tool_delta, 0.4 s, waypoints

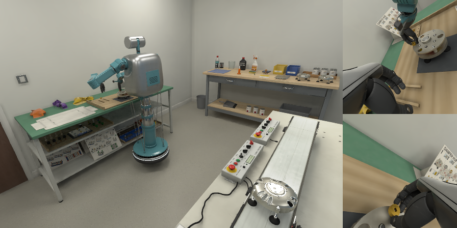R -699 637 2273, 1 100 -1, -33 1 94, 17, tips 11 31 124, 23 66 125, 6 58 124. L -831 573 2027, 0 100 0, 7 0 -100, 34, tips 15 -22 124, 24 -71 125, 7 -71 125. Base. Camera 739, -2 41 91, 100 4 0

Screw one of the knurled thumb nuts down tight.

R504499500499500561505t501497500i500503500m500503501 L499500500500500500501t500500500i500500500m500500500 B500500500
